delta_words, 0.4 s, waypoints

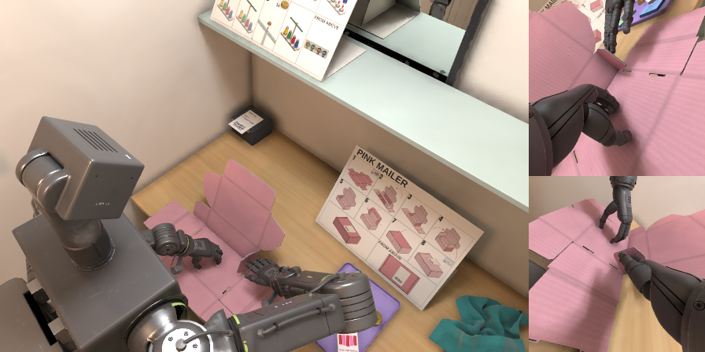R 4 1164 552, 0 100 0, -57 0 82, 26, tips 46 87 63, 23 123 78, 2 128 87, -15 122 82, -33 104 71. L -177 1188 642, -1 100 -1, -94 -1 -34, 43, tips 13 -15 104, 18 -73 105, 4 -69 104, -10 -71 102, -23 -73 92. Base. Camera 2052, 0 77 64, 100 0 0

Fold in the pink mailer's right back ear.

R left 37 down 19 away 32 cw 1 open 1i500497503m501501499r500499501l500501500 L left 4 down 10 tipleft 1 open 5t499506501i500504500m500499501r500500500 B500500500
